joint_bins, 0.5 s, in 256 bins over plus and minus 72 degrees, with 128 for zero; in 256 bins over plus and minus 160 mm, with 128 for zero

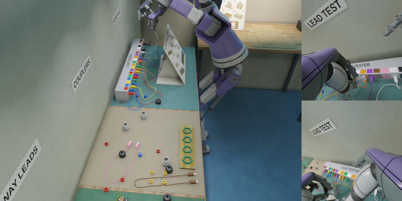R joints 125 67 -97 97 143 -54 24, 491 -154 313, -41 79 -45, 91 32 -27, 68, tips 15 -10 124, 15 103 125, 6 44 74, -10 40 66. L joints 148 6 -105 112 87 -95 132, 432 -39 273, 3 0 -100, -86 -51 -3, 1, tips 13 -38 124, 25 -57 126, 6 -52 125, -10 -43 55. Torso joints 429. Base. Camera 265 1704 966, 8 -79 -60, -99 -10 -1

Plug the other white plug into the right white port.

127 129 128 134 125 134 129 92 128 145 128 128 112 129 128 128 128 128 128 128 128 128 128 128 128 128 128 0 128 128 128 128 128 128 128 128 128 128 128 128 128 128 128 128
